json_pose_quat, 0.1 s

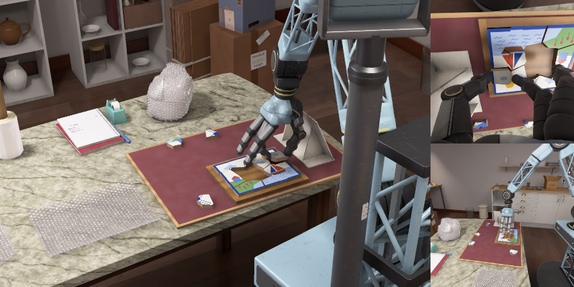R 569 -162 818, 1 10 -100, 25 96 10, 42, tips 0 -35 176, 30 106 170, 0 31 178, -30 105 171. Base. Camera -690 913 1878, 70 -48 -53, -57 -82 -2
{"arm": {"position": [0.569, -0.162, 0.818], "rotation": [0.003, -0.125, -0.991, -0.048], "gripper": 0.042, "thumb": [0.000, -0.035, 0.176], "index": [0.030, 0.106, 0.170], "middle": [0.000, 0.031, 0.178], "ring": [-0.030, 0.105, 0.171]}, "base": [0.000, 0.000, 0.000]}

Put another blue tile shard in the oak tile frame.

{"arm": {"position": [0.569, -0.162, 0.812], "rotation": [0.006, -0.121, -0.991, -0.052], "gripper": 0.027, "thumb": [0.000, -0.030, 0.175], "index": [0.030, 0.106, 0.171], "middle": [0.000, 0.024, 0.177]}}
